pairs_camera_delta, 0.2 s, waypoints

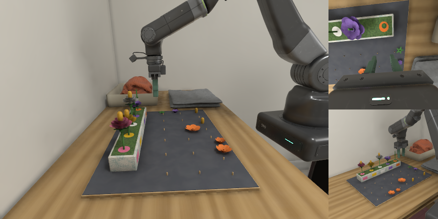R -36 -73 757, 3 94 33, -3 -33 95, 39. Camera 309, -3 -95 -33

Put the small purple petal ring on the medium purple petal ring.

position x=+37 y=+7 z=+37 rotation rx=+0.0 ry=+0.5 rz=+0.1
